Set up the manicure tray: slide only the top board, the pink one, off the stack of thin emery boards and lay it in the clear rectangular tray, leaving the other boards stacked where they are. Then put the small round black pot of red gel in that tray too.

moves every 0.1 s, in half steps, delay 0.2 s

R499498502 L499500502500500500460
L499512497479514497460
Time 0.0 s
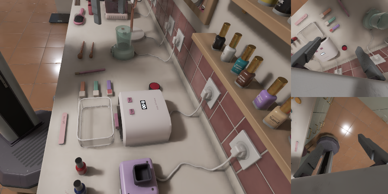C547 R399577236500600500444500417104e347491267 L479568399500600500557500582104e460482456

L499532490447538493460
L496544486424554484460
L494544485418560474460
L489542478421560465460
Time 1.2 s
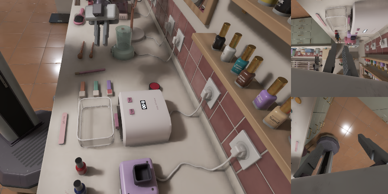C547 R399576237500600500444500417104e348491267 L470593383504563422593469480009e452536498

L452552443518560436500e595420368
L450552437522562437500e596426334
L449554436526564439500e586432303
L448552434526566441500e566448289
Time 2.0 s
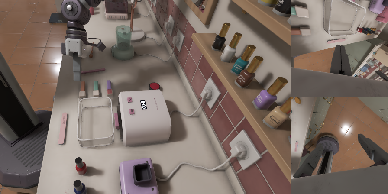C547 R399577236500600500444500417104e347491267 L452616358503583444496444417000e480511433

L496500502
hold
hold
hold
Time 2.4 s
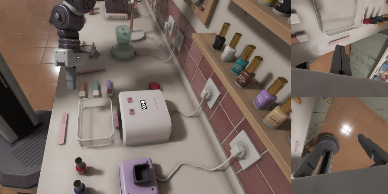C547 R399577237500600500444500417104e347491267 L451617356503585447484448416000e480511426

L506486517494500506500
L513470537488500509500
L521454560480500514500
R500494509 L524448571475500516500e466510678
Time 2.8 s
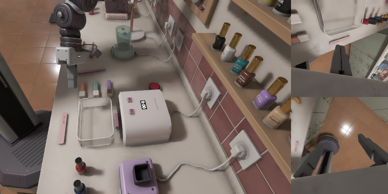C547 R399577236500600501444500417104e347491267 L452615359500583444486445418000e480512437

L527444575471500516500
L525444569468500512500
L522452563467500509500e407590682
L519458556465498505500
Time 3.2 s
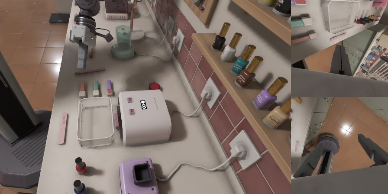C547 R399577237500600500444500417104e347491267 L458604373493570429492429430000e469517476

L513466546461498501500
L506474533456498493500e372674588
L493492505458502485500e408640540
L479510472463506479500e463588500
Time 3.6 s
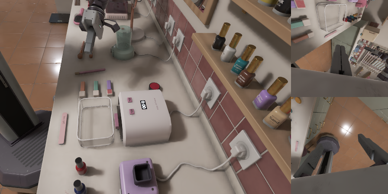C547 R399577237500600500444500417104e347491267 L460596383493547412493412453000e443549504

L470518447479512481500e510560474
L472518440492514486500e524568458
L472516440501520489500e532578443
L468514438510528494500e548580424
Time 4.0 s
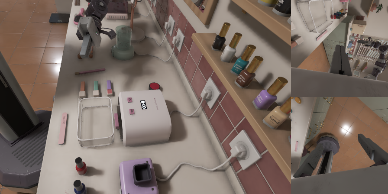C547 R399577236500600500444500417104e348491267 L456599374491532406478407471000e440566500

L470510439515534497500
L472506443519538499500
L475504447522544501500
L477504450524546502500
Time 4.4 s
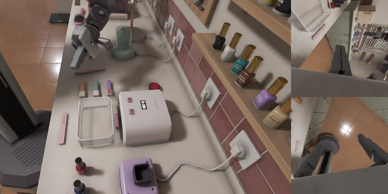C547 R399577237500600500444500417104e347491267 L450602361471540413469410469000e452579482

L482504455525548500500e587484354
L483510456527550497500e583460349
L487518458526550490500e575438352
L488530461527546481500e560428357
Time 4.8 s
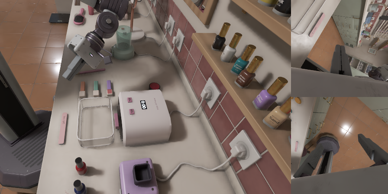C547 R399577236500600500444500417104e347491267 L446604351444553436459415467000e470577454

L490542465527540472500e544422364
L494556467525534464500e528426373
L497564469522530457500e514432382
L500568472519526454500e503438389
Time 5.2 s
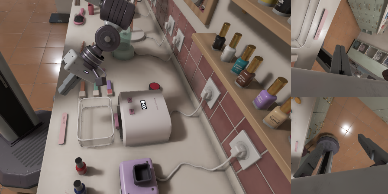C547 R399577236500600500444500417104e347491267 L444612342440572465435431468000e480563427

L500570472519522451500e492442388
L501570473518520448500e481448388
L502568476518518448500e469456388
L501562478516514452500e459462390
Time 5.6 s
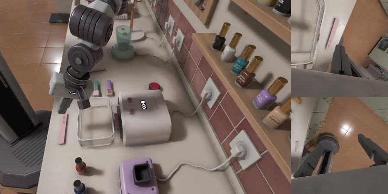C547 R399577236500600500444500417104e347491267 L444627336464592486412462473000e479551404

L502554480511512456500e454472398
L502544485510510462500e455482417
L500530491506506473500e461490434
L499512497
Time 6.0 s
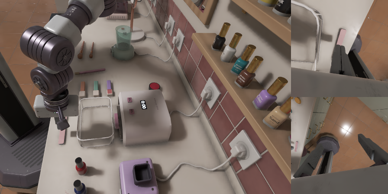C547 R399577236500600500444500417104e347491267 L445639331494600498402494480000e470545383

L500500500500500496500
hold
hold
L498500503
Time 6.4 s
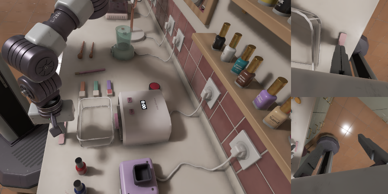C547 R399577236500600500444500417104e347491267 L445641331500600500402500481000e468544379

L495504504
L494508506
L494510506
L494510506
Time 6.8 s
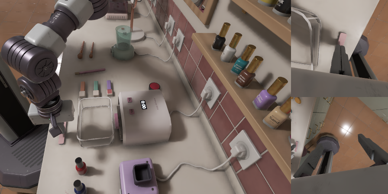C547 R399577236500600500444500417104e347491267 L445642331500600500402500481000e468545379

L495510504
L498510503
L498510503
L498510503
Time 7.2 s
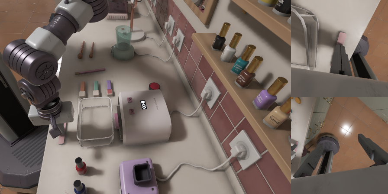C547 R399577236500600500444500417104e347491267 L444645331500600500402500481000e467546379

L499510502
L499498502
hold
hold
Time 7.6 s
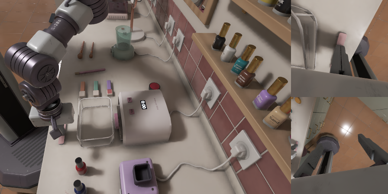C547 R399577236500600500444500417104e347491267 L444646332500600500402500481000e467547379

hold
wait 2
L501498503
L501494498
L502492492
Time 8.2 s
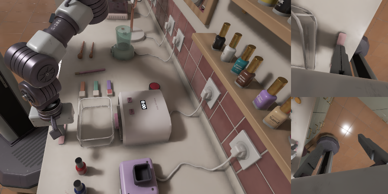C547 R399577236500600500444500417104e347491267 L444646331500600500402500481000e467547379

L504490472
L508492454
L511496440
L510500441
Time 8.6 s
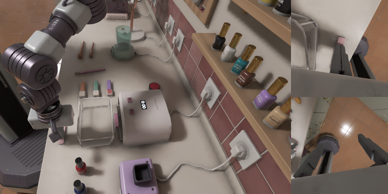C547 R399577236500600500444500417104e347491267 L445644326500600500402500481000e465546375

L509502455
L506504473
L502506492
L499506502
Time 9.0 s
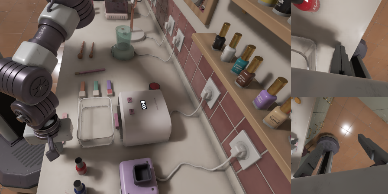C547 R399577236500600500444500417104e347491267 L447645315499600500402499481000e458546368

L498502508
L498500512
L495498520
L495498525
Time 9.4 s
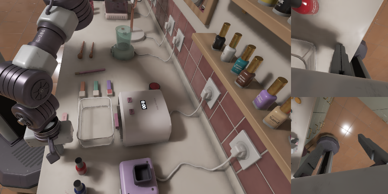C547 R399577236500600500444500417104e347491267 L447646316500600500402500481000e459547369

L495498529
L495498529
L495498529
L494498527
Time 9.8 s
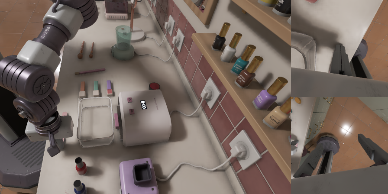C547 R399577236500600500444500417104e347491267 L446646321500600500402500481000e462547373

L496498528
L496498528
L495498525
L496498519
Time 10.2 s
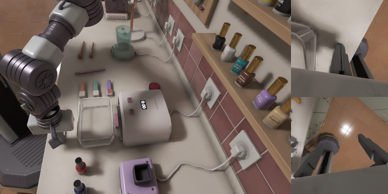C547 R399577236500600500444500417104e347491267 L445646326500600500402500481000e465547376

L496500511
L499498506
L499492502
L500486500
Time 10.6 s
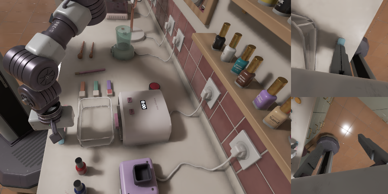C547 R399577236500600500444500417104e347491267 L445646329500600500402500481000e466547378

L499488502
hold
hold
hold
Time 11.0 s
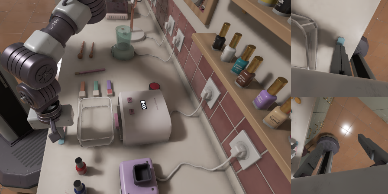C547 R399577236500600500444500417104e347491267 L445644328500600500402500481000e466546378

hold
hold
L498498503
hold
L500498504
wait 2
L496492519
L493488537500500500529
L490490559
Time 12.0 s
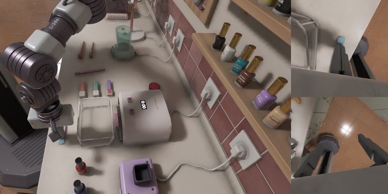C547 R399577236500600500444500417104e347491267 L445644329500600500402500481000e467546379

L486494573
L486498582e526484540
L484502585e524480539
L485502579e521488537
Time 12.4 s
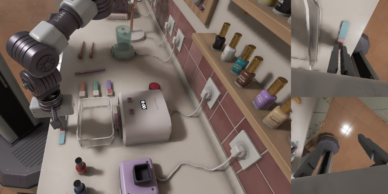C547 R399577236500600500444500417104e347491267 L442642341500600500402500481017e472544387

L487502568
L491500552
L493500540
L496500523
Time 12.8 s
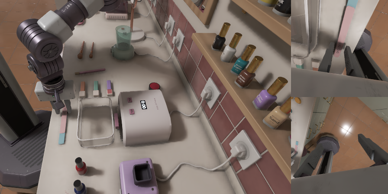C547 R399577236500600500444500417104e347491267 L439643356500600500402500481029e476543394

hold
hold
hold
L499502502
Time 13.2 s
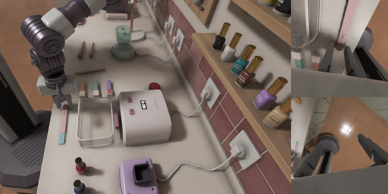C547 R399577236500600500444500417104e347491267 L439643360500600500402500481029e477543396

L497506501
L497512501
L499512502
L501508503
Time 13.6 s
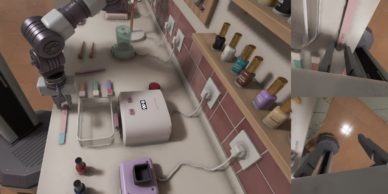C547 R399577236500600500444500417104e347491267 L439644360500600500402500481029e477545396

hold
hold
L499498502500500500485
hold
